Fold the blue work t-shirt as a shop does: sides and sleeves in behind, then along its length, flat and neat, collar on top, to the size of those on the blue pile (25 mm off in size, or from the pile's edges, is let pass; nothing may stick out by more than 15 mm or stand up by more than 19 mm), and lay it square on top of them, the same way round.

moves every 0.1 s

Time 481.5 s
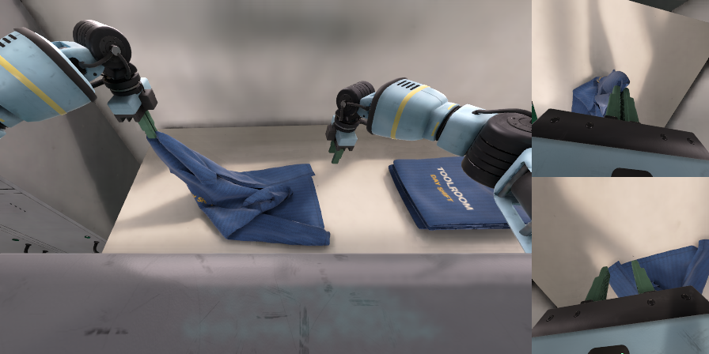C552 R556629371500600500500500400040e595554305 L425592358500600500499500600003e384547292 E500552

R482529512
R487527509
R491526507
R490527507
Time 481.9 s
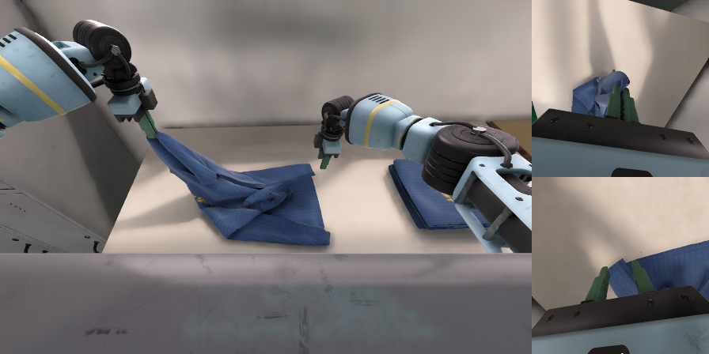C552 R551639374500600500500500400040e582562307 L425592358500600500499500600003e384547292 E500552

R490527507
R490526507
R494520504
R498515501
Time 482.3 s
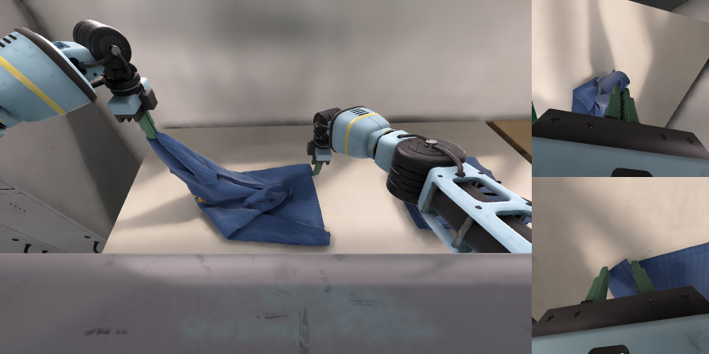C552 R547650376500600500500500400040e569569307 L425593358500600500499500600003e384547292 E500552

R501513500
R500512500
R500510501
R500508501
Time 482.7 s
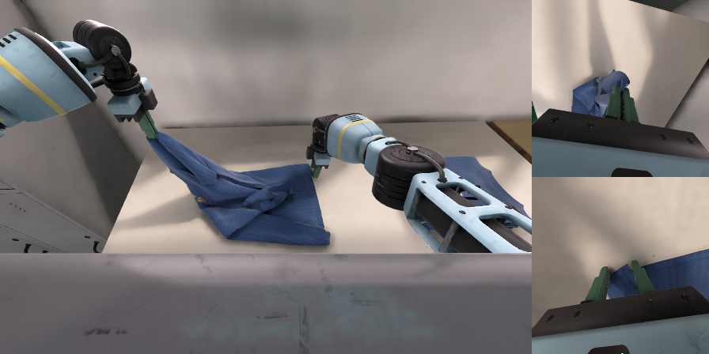C552 R547655377500600500500500400040e563572306 L425592358500600500499500600003e384547292 E500552

R500504500
R500501500500501500497
hold
hold
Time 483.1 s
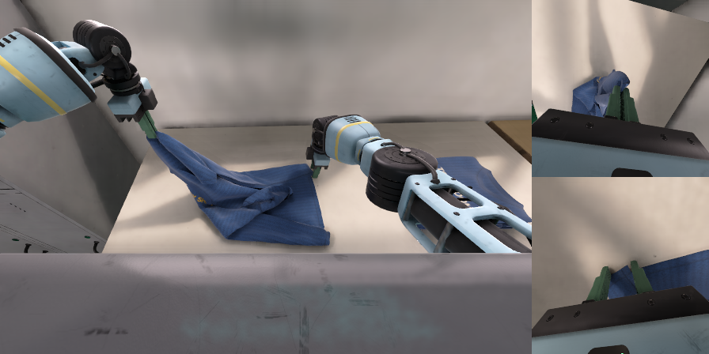C552 R547656377500600500499500400037e560573306 L425592358500600500499500600003e384547292 E500552

hold
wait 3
R500501500
R500502500
R500502499500500500493
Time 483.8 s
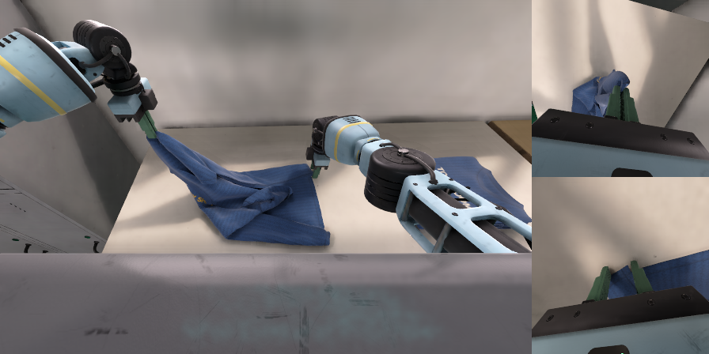C552 R547657377500600500500500400037e559573306 L425592358500600500499500600003e384547292 E500552

R500502499
R501503499
hold
R500502499499500500494
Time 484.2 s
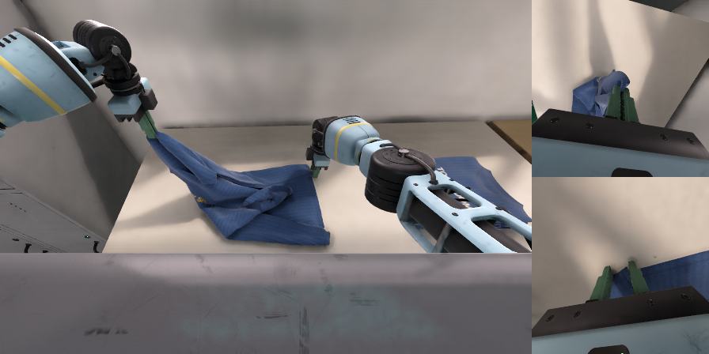C552 R547657377500600500500500400030e560573306 L425592358500600500499500600003e384547293 E500552

R500503500
R500503500
hold
R500502500500499499494
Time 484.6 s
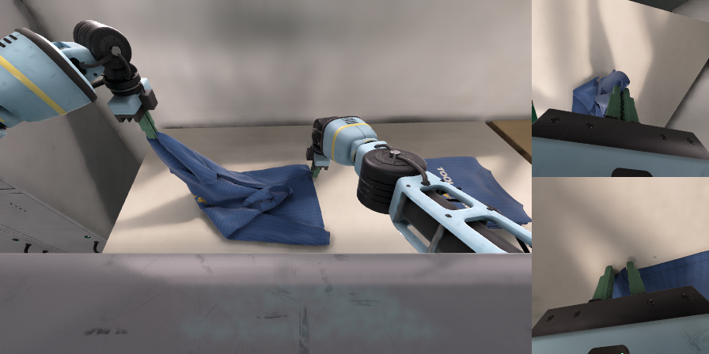C552 R547657377499600500499500400024e556573306 L425593358500600500499500600003e384547293 E500552

hold
R500502500500500500500
hold
R500502499500500500494
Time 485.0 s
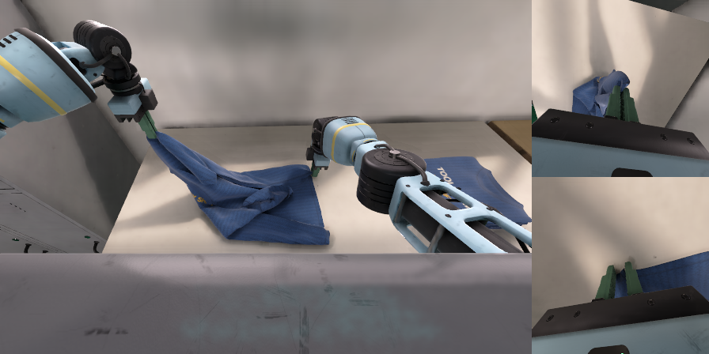C552 R547657377499600500500500400018e556573306 L425592358500600500499500600003e384547293 E500552

hold
hold
hold
R500502500500500500496
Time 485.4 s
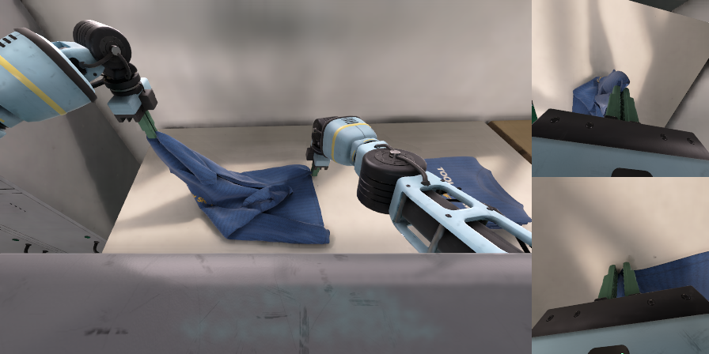C552 R547657377500600500500500400012e556573306 L425592358500600500499500600003e384547293 E500552

hold
hold
R500503499
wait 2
Re494502499
R500503499500500499495
